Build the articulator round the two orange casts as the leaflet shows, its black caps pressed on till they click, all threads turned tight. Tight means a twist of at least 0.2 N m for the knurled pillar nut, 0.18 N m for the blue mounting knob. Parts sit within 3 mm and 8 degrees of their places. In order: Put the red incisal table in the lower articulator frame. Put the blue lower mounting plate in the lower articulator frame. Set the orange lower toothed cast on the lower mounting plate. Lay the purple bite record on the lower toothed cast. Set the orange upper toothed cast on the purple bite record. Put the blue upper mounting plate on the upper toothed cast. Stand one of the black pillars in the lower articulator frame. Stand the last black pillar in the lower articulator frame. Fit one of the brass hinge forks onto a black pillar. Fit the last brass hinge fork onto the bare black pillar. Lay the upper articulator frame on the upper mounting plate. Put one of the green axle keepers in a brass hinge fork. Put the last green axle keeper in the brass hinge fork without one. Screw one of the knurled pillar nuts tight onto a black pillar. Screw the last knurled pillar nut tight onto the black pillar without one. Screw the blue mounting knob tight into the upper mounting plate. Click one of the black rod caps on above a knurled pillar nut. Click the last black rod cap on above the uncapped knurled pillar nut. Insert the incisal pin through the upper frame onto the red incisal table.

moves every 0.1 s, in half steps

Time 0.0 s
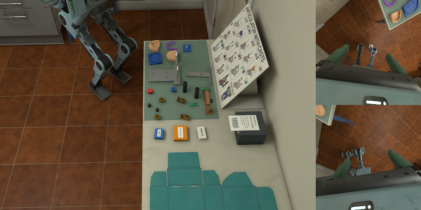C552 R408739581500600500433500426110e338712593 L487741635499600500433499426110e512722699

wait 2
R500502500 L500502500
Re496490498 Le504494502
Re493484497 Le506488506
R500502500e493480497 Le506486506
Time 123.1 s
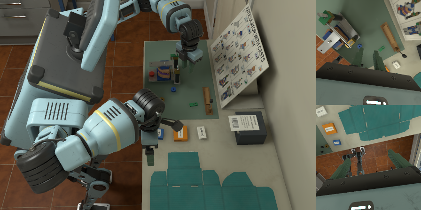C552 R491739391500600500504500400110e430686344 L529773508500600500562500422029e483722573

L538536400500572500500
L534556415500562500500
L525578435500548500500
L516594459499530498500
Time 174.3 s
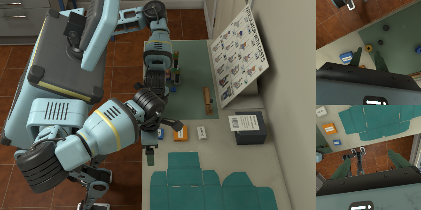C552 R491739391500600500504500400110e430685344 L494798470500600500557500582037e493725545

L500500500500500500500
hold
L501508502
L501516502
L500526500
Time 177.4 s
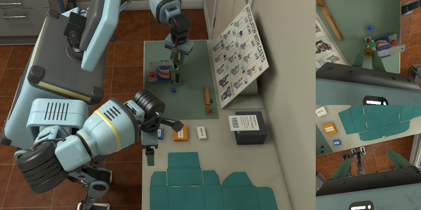C552 R491739391500600500504500400110e430686344 L517773522500600499411500545025e472713585

hold
hold
L500502500
L501506502
L501508502
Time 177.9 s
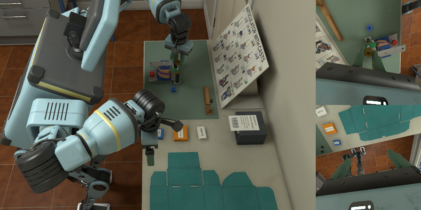C552 R491739391500600500504500400110e430685344 L517774522500600499411500546025e472713585

L501508502
L500508500
L499510498
L501510497
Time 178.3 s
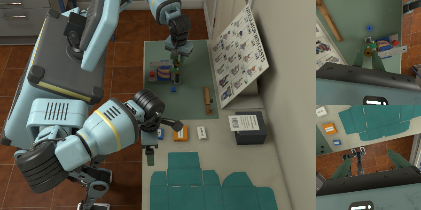C552 R491739391500600500504500400110e430685344 L517776522500600499411500546025e472714585

L501508497
L500508500
L500510500
L500510500
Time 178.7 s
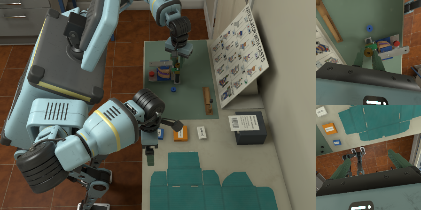C552 R491739391500600500504500400110e430685344 L518778522500600499411500546025e472715585

L500508500
L499510498
L499510498
L499510498
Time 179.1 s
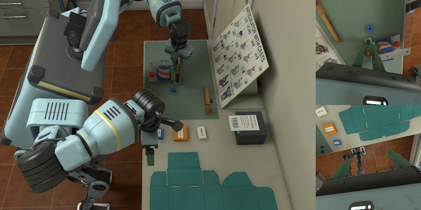C552 R491739391500600500504500400110e430685344 L518780522500600499411500546025e473716585

L500510500
L500508500
hold
L500500500
hold
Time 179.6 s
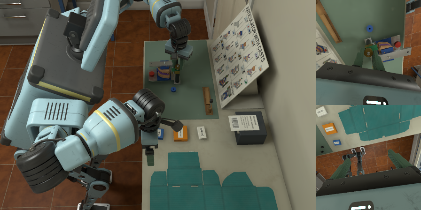C552 R491739391500600500504500400110e430685344 L518780522500600499411500546025e473716585

hold
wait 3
L499500498500524500500
L501500497500550500500
L501500497498578501500
